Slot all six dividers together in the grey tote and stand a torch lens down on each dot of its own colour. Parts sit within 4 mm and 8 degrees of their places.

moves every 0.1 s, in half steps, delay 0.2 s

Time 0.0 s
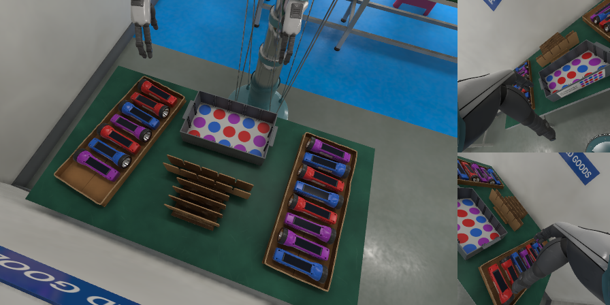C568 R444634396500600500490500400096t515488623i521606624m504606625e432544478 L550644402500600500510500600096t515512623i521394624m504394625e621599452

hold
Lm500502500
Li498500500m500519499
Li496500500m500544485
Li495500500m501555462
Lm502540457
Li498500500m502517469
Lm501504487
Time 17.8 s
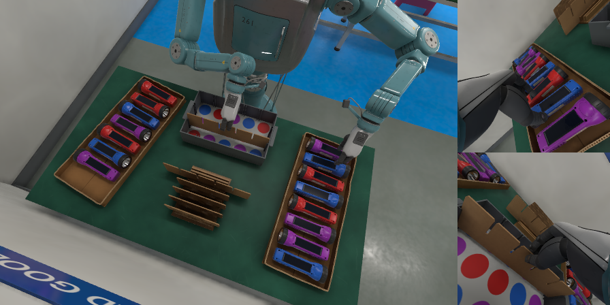C568 R505690351490599488467485407000t516540624i522552625m505553625e464672423 L605689322500600500539500592028t515483624i515424625m506457575e662638400

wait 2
Rt501511496i498492497m500497498
R500500500t500504499i499497499m500499500
Rt500499500i500501500m500501500
R500494500t500499500i501501500m500501500
R500470500498500500500t500498500i501502500m500502500
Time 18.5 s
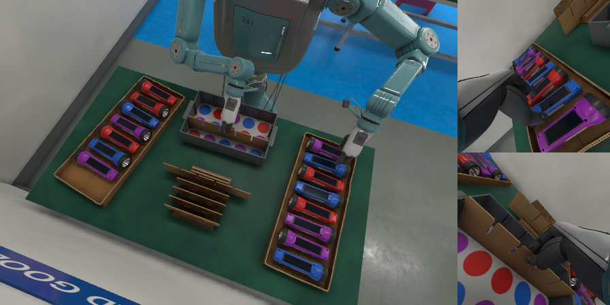C568 R505693351490599488467485407000t515539624i521553626m504554625e463672424 L605689322500600500539500592028t515483624i515424625m506457575e662638400

R498450491t500498500i500502500m500502500
R484456460496500499500t500495500i500506500m500505500
R471478424494500501500t500496500m500505500e493470468
R463492404492500500500e491466465
R460498398492500498500i499502500
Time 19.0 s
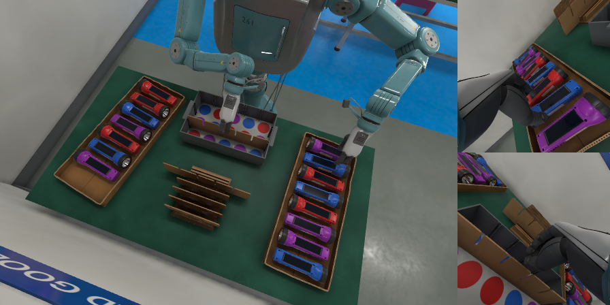C568 R501685343490598485467482407010t515534624i522559625m504559625e463668418 L605689322500600500539500592028t515483624i515424625m506457575e662638400

R460502398490500498500
R460502399490500500500
R460502399490500500500
R464502402490500500500
R470502418492500498500e515458466
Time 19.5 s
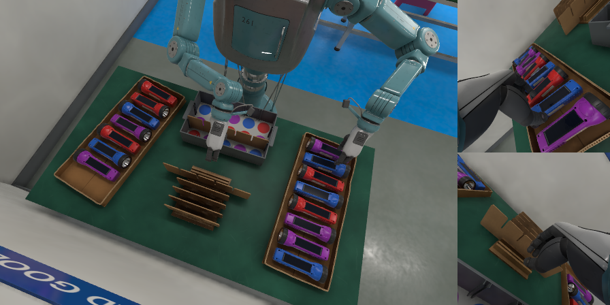C568 R491685316490597478467476409013t515533624i521561625m504561625e465659409 L605689322500600500539500592028t515483624i515424625m506457575e662638400

R476502440492498498500e506462473
R485500466e501476486
Re501492494
hold
hold
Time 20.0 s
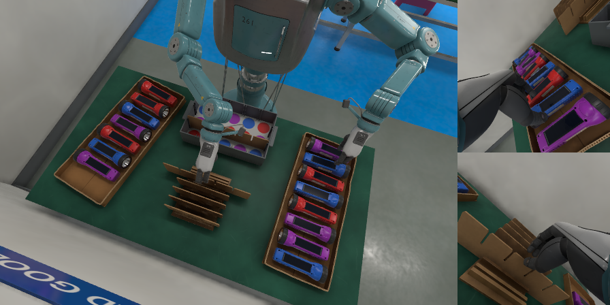C568 R486685302491596474467472410013t515533624i521561625m504561625e467651404 L605689322500600500539500592028t515483624i515424625m506457575e662638400

hold
R500514502500502502500e498498498
R500528502502504502500e497496497
R500532502e498500500
R500528500
R500518500
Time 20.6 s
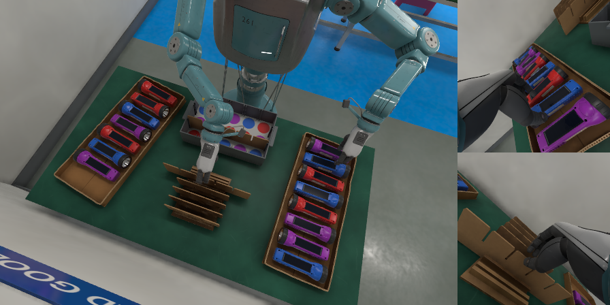C568 R486689302489596474466472410013t515533624i521561625m504561625e467651403 L605689322500600500539500592028t515483624i515424625m506457575e662638400

hold
hold
hold
Rt500505500i500495500m500496500
hold
Ri500494500m500496500
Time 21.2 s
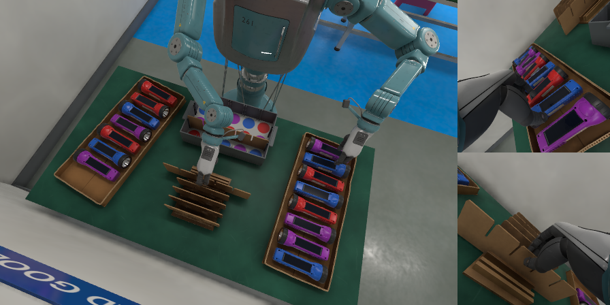C568 R486692302490596475466472410011t515534624i521560626m504560625e467652403 L605689322500600500539500592028t515483624i515424625m506457575e662638400

Rt500504500i500494500m500495500
Rt500504500i500494500
Rt500501500i500497499m500495500
Rt500503498i500496498m500500499
Rt501510496i499492496m500499498
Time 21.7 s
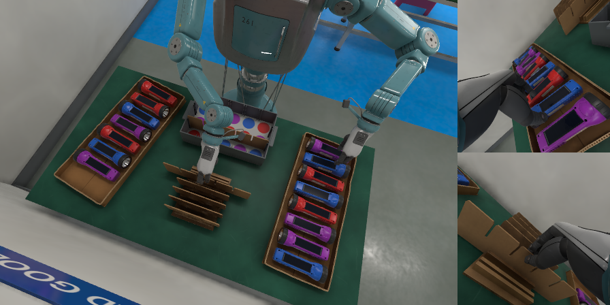C568 R486692302490596474466472410001t515538625i521553627m504554626e467652403 L605689322500600500539500592028t515483624i515424625m506457575e662638400

Rt502518494i499492496m500497498
Rt502519493i499493496
Rm500498499
Rt502517494i500493496
Ri500493496
hold
R498486500500500498500
R498460500505500497500
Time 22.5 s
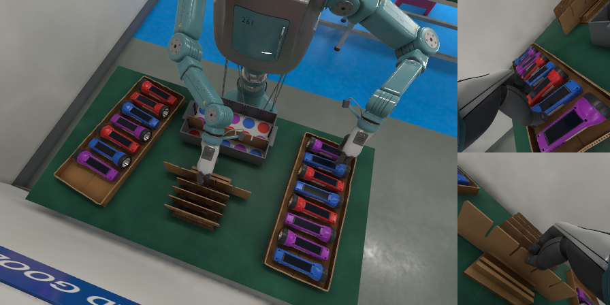C568 R486692303490596475466473410000t515537624i521550625m504552624e467652403 L605689322500600500539500592028t515483624i515424625m506457575e662638400

R498432498509500496500
R500410498513498497500e489444475
R506408511513498495500e480440477
R514420538513500497500e473464492
R523448566509500498500e468498507
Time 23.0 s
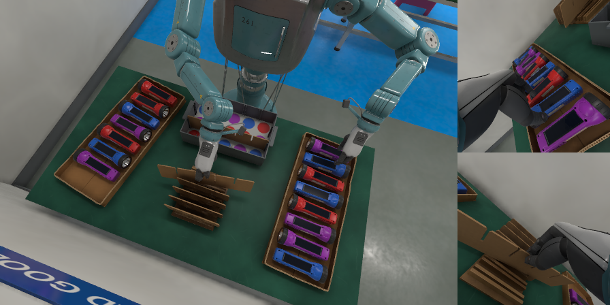C568 R486676303493598482465480408000t514537624i521549625m504553624e464642399 L605689322500600500539500592028t515483624i515424625m506457575e662638400

R531476584i499495497m500496498
R535496595502498498500
R536504600
R536504600
R538504600502500500500e487530522
